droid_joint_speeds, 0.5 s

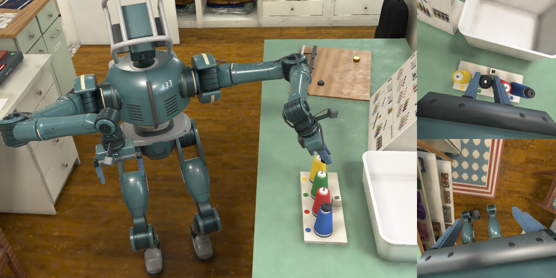R joints 111 41 -89 111 -70 98 -108, 392 -140 209, 0 0 -100, 0 -100 0, 110. L joints 116 66 -108 93 -110 100 93, 488 494 196, 14 48 -87, 95 -31 -2, 29. Torso joints 308. Base. Camera 1462 -51 1168, -76 14 -63, 23 97 -7

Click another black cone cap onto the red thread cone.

[0.00, 0.00, 0.00, 0.00, 0.00, 0.00, 0.00, 0.00, -0.23, -0.35, -0.05, -0.35, 0.02, -0.26, 0.06, 1.00, 0.002, 0.000, 0.000, 0.000]
